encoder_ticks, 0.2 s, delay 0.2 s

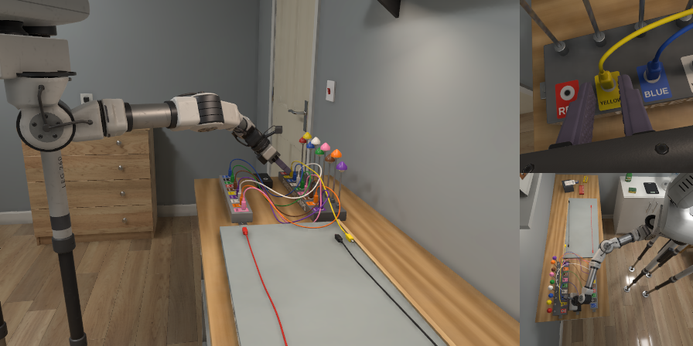R joints -37 93 -112 57 -124 64 89, 679 653 59, 67 27 -69, 37 -93 0, 24. Torso joints 641. Base. Camera 837 -734 442, -18 95 -28, 98 19 3
1624,3107,778,2700,637,2781,3057,24,641,0,0,2048

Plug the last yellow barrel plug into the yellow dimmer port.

1758,3206,856,2863,747,2809,2930,24,641,0,0,2048
